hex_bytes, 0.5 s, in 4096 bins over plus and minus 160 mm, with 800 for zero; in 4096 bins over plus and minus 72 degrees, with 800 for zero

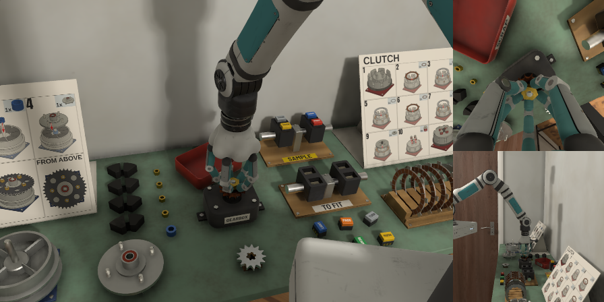R 35 566 632, 0 100 0, 28 0 -96, 23, tips 0 -18 146, 20 -8 147, 13 17 147, -10 15 147, -16 -5 146. Base. Camera 664, 2 61 79, 100 -4 0

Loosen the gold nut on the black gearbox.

82180E8078027F98C5D4280076483C8E97828758738DD86976C8AC86B72A7B2866800800800
